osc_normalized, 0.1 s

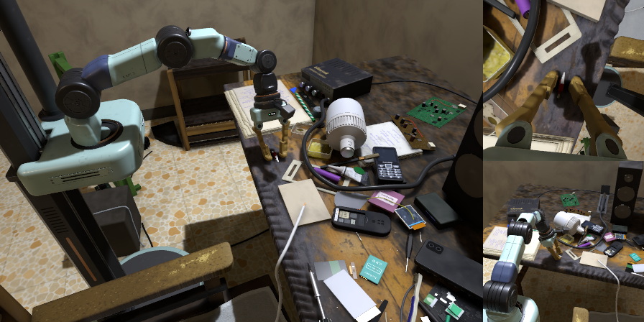R 467 -49 17, 2 -36 -93, -100 -5 0, 22. Camera 299 -691 548, 10 76 -64, 98 -19 -8

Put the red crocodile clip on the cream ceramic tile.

[0.000, 0.000, 0.000, 0.000, 0.000, 0.000, 0.88]
